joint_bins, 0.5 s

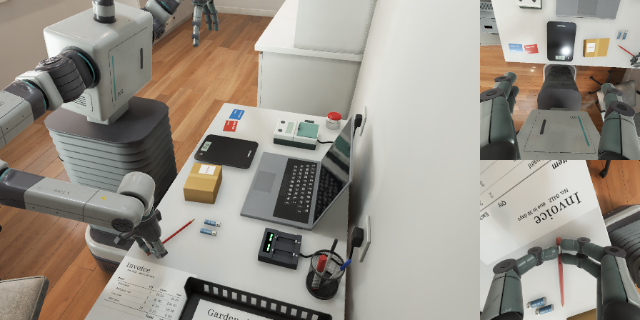R joints 112 95 -119 107 -97 73 39, 416 -485 776, 0 0 -100, -90 43 1, 2, tips 0 -11 128, 12 8 130, -12 8 130. L joints 150 23 -103 91 -46 98 -25, 415 11 1216, 0 0 -100, 0 -100 0, 126, tips 0 75 145, 12 -74 147, -12 -74 147. Torso joints 187. Camera 796 -931 1545, -21 74 -64, 96 27 0

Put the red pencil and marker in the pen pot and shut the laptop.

141 104 163 135 107 180 134 1 128 131 127 128 125 127 128 126 127 128 128 128 128 128 128 128 255 128 128 128 128 128 128 128 128 128 128
